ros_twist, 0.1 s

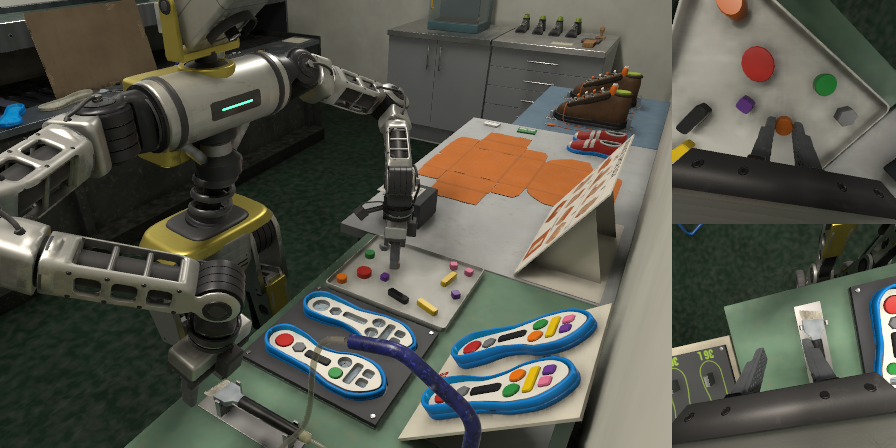R 326 -306 926, -29 -3 -96, -8 100 0, 50. L 304 268 824, 0 0 -100, -46 89 0, 24. Base. Camera 806 -603 1512, -53 68 -51, 79 61 -1

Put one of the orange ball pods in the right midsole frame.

right_twist: {linear: {x: 0.000, y: 0.000, z: 0.000}, angular: {x: 0.00, y: 0.00, z: 0.00}}
right_gripper: {position: 0.050}
left_twist: {linear: {x: 0.015, y: -0.048, z: 0.106}, angular: {x: 0.00, y: 0.00, z: 0.00}}
left_gripper: {position: 0.018}
cmd_vel: {linear: {x: 0.000, y: 0.000}, angular: {z: 0.00}}
